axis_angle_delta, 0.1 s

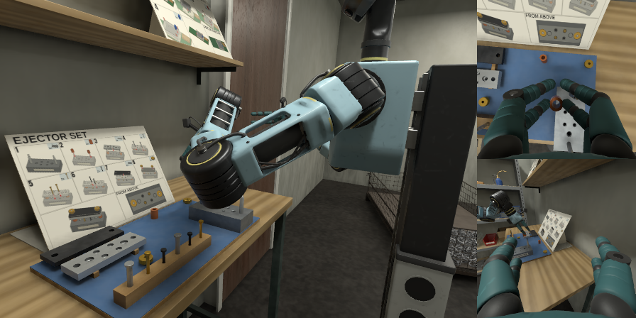R 473 -320 1157, 46 89 -7, 89 -46 2, 112, tips 19 -66 131, 19 66 131, -19 66 131, -19 -66 131. L 481 158 1027, 46 3 -89, 7 -100 0, 6, tips 19 13 129, 19 -9 128, -19 -17 130, -19 16 131. Base. Camera 5 774 1226, 46 -87 -20, -88 -47 4

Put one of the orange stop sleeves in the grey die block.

right position: 0.0 0.0 0.0; rotation: -0.11 -0.83 0.54 0.1
left position: 0.5 -3.7 0.1; rotation: 0.10 0.08 -0.99 0.7; gripper: 0.5; thumb: 0.0 0.0 0.0; index: 0.0 0.0 0.0; middle: 0.0 0.8 -0.2; ring: 0.0 -0.8 -0.2
base: 0.0 0.0 0.0
